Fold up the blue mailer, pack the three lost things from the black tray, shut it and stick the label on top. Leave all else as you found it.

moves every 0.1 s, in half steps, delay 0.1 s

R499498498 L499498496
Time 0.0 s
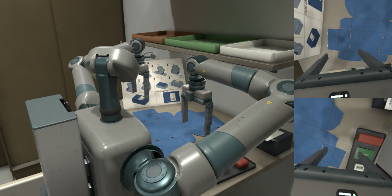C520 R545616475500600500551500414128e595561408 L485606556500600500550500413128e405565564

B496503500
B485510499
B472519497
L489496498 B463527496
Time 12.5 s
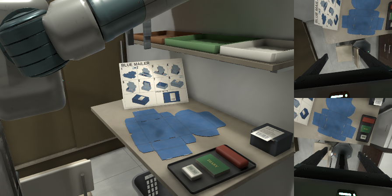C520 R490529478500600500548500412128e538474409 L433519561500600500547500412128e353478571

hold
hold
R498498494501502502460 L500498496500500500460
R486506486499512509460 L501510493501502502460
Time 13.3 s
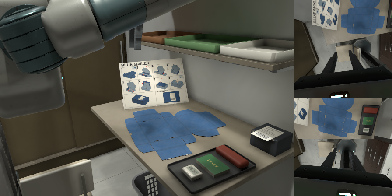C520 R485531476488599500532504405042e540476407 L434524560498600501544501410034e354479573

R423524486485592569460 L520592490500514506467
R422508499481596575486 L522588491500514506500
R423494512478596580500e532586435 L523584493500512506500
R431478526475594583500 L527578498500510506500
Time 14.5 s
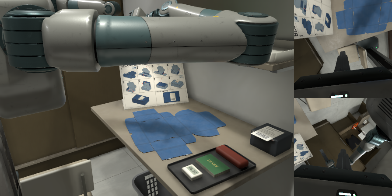C520 R466522493420529552448424462000e551513380 L450563561489599502530505405000e374486579

R590476574458568599500 L556568510e568524509
R606492569458564599500 L558568509
R617510565456564600500 L559570506501502497500
R627530558456562600500 L559570506
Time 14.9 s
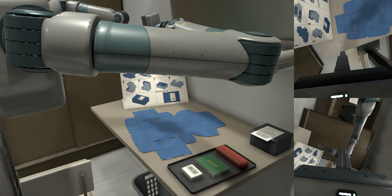C520 R481518505436503576490401496000e551522373 L460574563488599502528505404000e384489580

R633548552454560600500 L558570505500502496500
R636570544454558600500 L557570503
R633590537453558601500 L557570503500502494500
R630610527452558599500 L556570501e563524496
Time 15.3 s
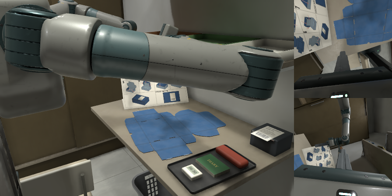C520 R502527514465497594547413515000e550529369 L469586564489599501527504404000e395492580

R624628519450558600500 L556568501500500494500e561524495
R613646508449560598500 L554568500499500492500
R600658496449560598500 L552564501501500491500
R585670485448562595500 L550562501500500489500
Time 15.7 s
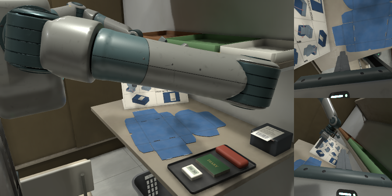C520 R523548517495512599590457510000e549533368 L478597565493600501527503404000e404496580

R569680474445564593500 L549560504500500489500
R551686460442566591500e495512536 L550556506501498487500
R533686448438568588500e495510545 L548552506501498487500
R515682431435570580500e495506552 L547546509503498486500
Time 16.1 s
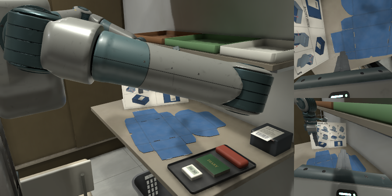C520 R534577514514544589598508481000e548538372 L487608566498600500528501404000e411502579

R500674416430574573500e494508559 L544542512503498486500
R488658397427578564500e492506566 L544536517504500483500
R478638382424580557500e490504571 L542532519504500483500
R472610373423578544500 L539524521506500483500
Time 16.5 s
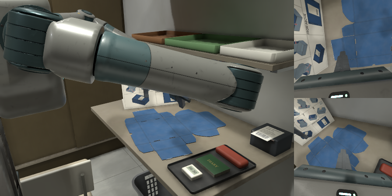C520 R535605501519579558572529437000e547539380 L494615568506600502528500404000e414507578

R470580374427572532500 L534520521506498483500
R476548389438558518500 L526514517505498485500
R484524412453544511500 L519508514
R490508444470526506500 L512504508501500493500
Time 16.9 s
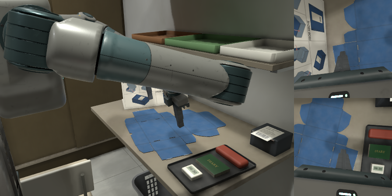C520 R531618482517597516537509408000e545540390 L500619572515599504529500404000e415510578

hold
R497500488494504500500 L501498497501500497500
hold
L498496496
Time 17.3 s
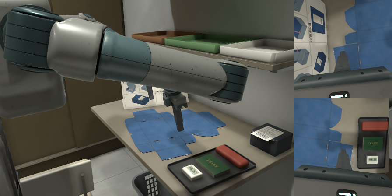C520 R530619477516599505529500404000e544540393 L501619573517598505529500404000e415511578

hold
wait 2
R498496496 L498494494
hold
hold
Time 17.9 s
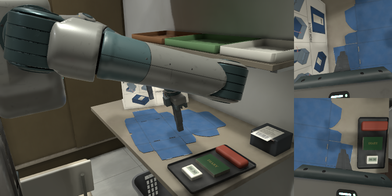C520 R530619477517598505530500404000e544540393 L501619573517598505529500404000e415510578

R498498496 L498496494
hold
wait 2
R523524504 L524524505
R549552510 L549550515e571534478
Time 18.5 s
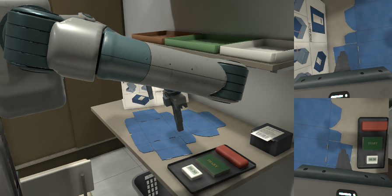C520 R530619477517598505530500404000e544540393 L501619573517598505529500404000e415511578

R573578516500502500500e487528512 L574578522
R581590519 L580588526
R566586514 L566586519
R542578509 L541578511502500499500
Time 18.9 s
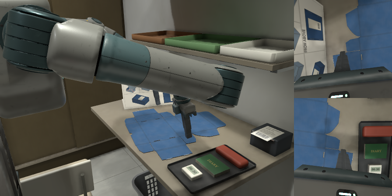C520 R541631480516599505529500404000e543544394 L512631576516599504529499404000e426517574

R519560503 L519560503
R506542500 L504542500
R499524498 L501522497
hold
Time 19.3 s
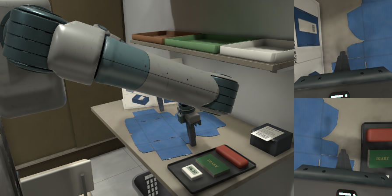C520 R545641481516599505529500404000e540549396 L516641577516599505529500404000e433526570

hold
hold
R498504501 L500500496
R497502503 L501496493
R495502509 L503496486
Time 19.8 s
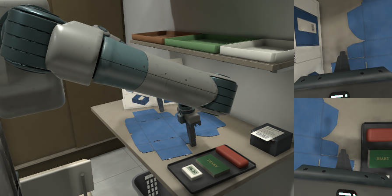C520 R545641481517598505529500404000e540550396 L515641577517598505529500404000e433527570

R494504513 L504498483
R493504514 L504498483
R493502514 L502496488
R494492511 L499488492
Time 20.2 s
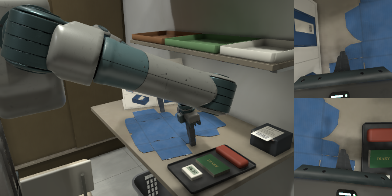C520 R544641482517599504529499404000e539550397 L516641575517598505529500404000e434526569

R495482509 L500476494
R497466508e507480506 L500462494
R495452509e508472510 L502452484
R492444516 L505444474
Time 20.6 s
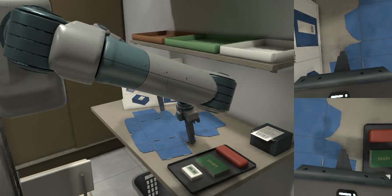C520 R544638484517598504529499404000e540549399 L516638575517598505529500404000e433525570

R489446522 L507446469e511466500
R493476509 L502478484e507486497
R501510491 L498512505
R507532474 L490534523
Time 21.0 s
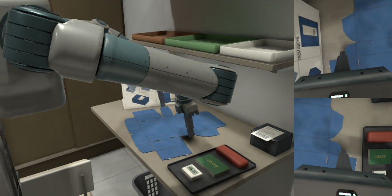C520 R543632486517598505529500404000e541544401 L517631572517598506529500404000e433519571

R508534467 L490534528
R508520471 L491522521
hold
hold
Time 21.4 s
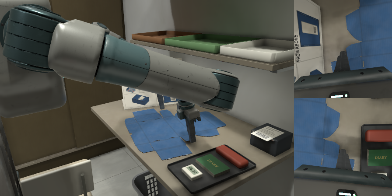C520 R544637482517598505529500404000e541547396 L516637576516599505529500404000e432523571

hold
hold
hold
R499510498 L499510498
R497520499 L498520496
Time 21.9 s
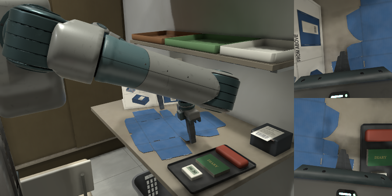C520 R544637481517598505529500404000e541547396 L516637577517598505529500404000e432523571

R497522503 L499520492
R495510509 L501508487
R494486513 L502486484
R493466516 L503464481
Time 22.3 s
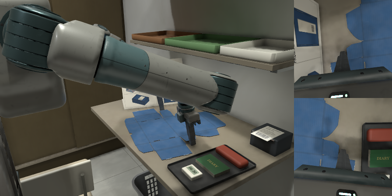C520 R544640482516599505529500404000e540549397 L516640576517598505529500404000e433525570

R492446523507500501500 L506446472495500498500
R489438532512500504500e509474507 L509438459490502497500e497472508
R485442543517498504500e509476507 L514442449485502495500e496476506
R482452551517498506500 L515452442483502494500
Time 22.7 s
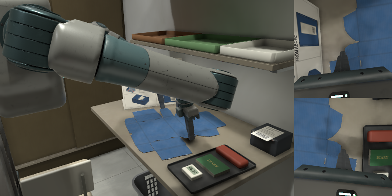C520 R543632486516598508529503404000e541545398 L517632572518598502529497404000e431520572

R478464558519498505500 L517466435481502495500
R477476565520498507500 L519478430481502495500
R479486565519498505500 L521486433481502495500
R480492562519498505500 L519492434481502495500
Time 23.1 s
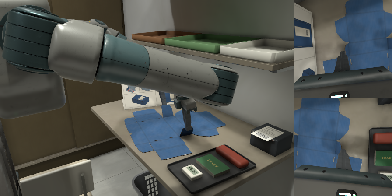C520 R541627494513598516529512405000e541544400 L519627564520598494528488405000e431519572

R478504558519498505500 L516504433482502492500
R481514555517498506500 L517512435483502494500e511528489
R484524550514500503500 L515522442487502494500e523528487
R485532543 L515530451
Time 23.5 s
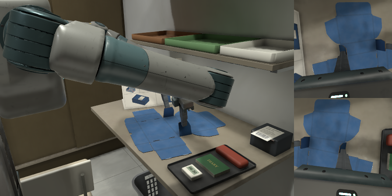C520 R537627504510596526530522407000e539547403 L522627554523596484526478406000e431522571

R488538533504500500500 L510536461
R490540523 L508540471
R492538516e479516528 L504538479
R496534510 L502534484
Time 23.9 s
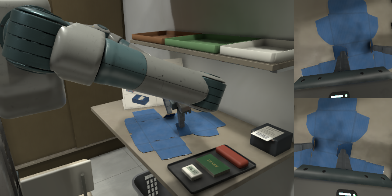C520 R536633511509595529530526408000e535552407 L525633547524595480526474407000e434526569

R498522505 L500522489
R498512501
hold
hold
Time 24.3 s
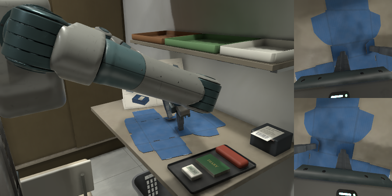C520 R535638513509595530530526408000e533553410 L525637545524595480525474407000e436529568

hold
hold
R503476486500500496500 L495476509504512494500
R508454471501500493500 L492452523511524489500
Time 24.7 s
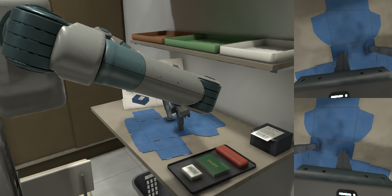C520 R535638513509595530530526408000e533553409 L525637546524595480525474407000e435528568

R514440449 L486438545514534488500
R517442430498500494500 L479442560518538491500
R524460415490502496500e533468448 L473462578522540495500e474478515
R522482409485502495500e527474455 L467480583527540498500e481482512
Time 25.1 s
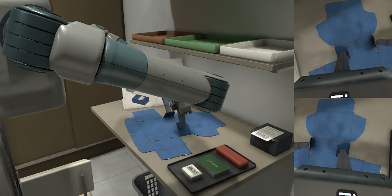C520 R537630506512595530531525408000e537550403 L523630552527595482509479403000e430524571

R497496428489502500500 L447496551524542501500e475486512
R464502454500500504500 L425502513519544505500e467484515
R436502481509498511500 L409502478513548506500e457486517
R424504498514498514500 L404502459511548506500e459484517
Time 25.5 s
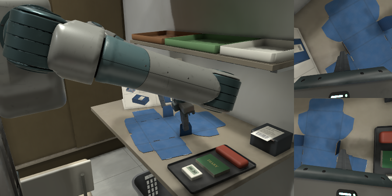C520 R537628495513596525530520407000e541547395 L516628562524597489486492401000e425521574

R426506519517496515500 L406502450511548506500
R433510538518496517500 L411502441509548507500
R446512554518496517500 L417504434510548509500
R457512565517498515500 L419506429510548509500
